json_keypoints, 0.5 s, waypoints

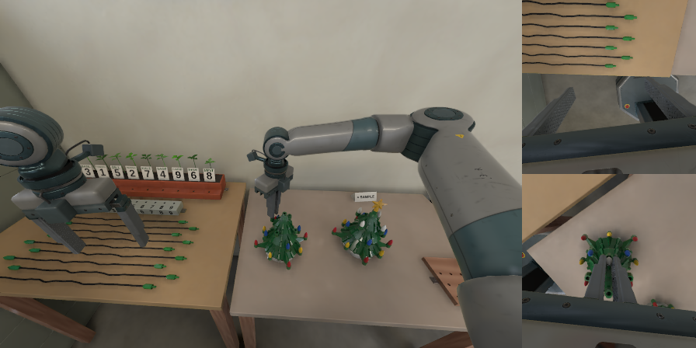R 552 -102 916, 0 0 -100, 64 -77 0, 12. L 416 302 1014, 0 0 -100, 0 -100 0, 128. Base. Camera 143 -10 1372, 81 -10 -58, -12 -99 0
{"right": {"points": [552.3, -102.4, 1035.6, 542.0, -89.9, 915.7, 562.2, -114.1, 915.6]}, "left": {"points": [416.6, 301.8, 1133.7, 416.3, 227.8, 1013.7, 416.2, 375.8, 1013.7]}, "base": [0.0, 0.0, 0.000]}

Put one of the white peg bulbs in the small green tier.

{"right": {"points": [551.7, -101.8, 1025.3, 542.0, -90.5, 905.3, 561.5, -113.8, 905.4]}, "left": {"points": [416.3, 301.9, 1133.6, 416.3, 228.0, 1013.6, 416.1, 376.0, 1013.7]}, "base": [-0.2, 0.2, 0.000]}
